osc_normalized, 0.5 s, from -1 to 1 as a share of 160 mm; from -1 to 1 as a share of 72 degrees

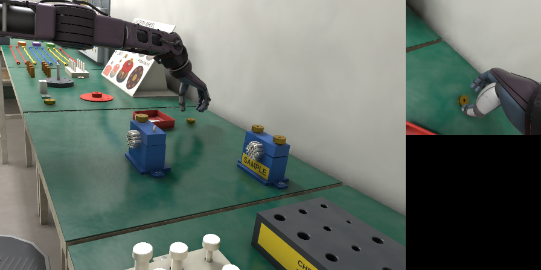R 661 80 49, 0 0 -100, 90 43 0, 38, tips 13 15 105, 18 66 105, 3 66 106, -11 65 102, -24 67 92. Base. Camera 576 -932 312, 12 94 -32, 99 -9 11

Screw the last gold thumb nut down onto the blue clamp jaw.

[0.001, -0.001, -0.187, 0.000, 0.000, 0.000, 0.05, 0.000, -0.015, 0.001, 0.000, -0.008, 0.000, 0.000, -0.006, -0.003, 0.000, 0.000, 0.000, 0.000, 0.000, 0.000, 0.000, 0.000, 0.000]
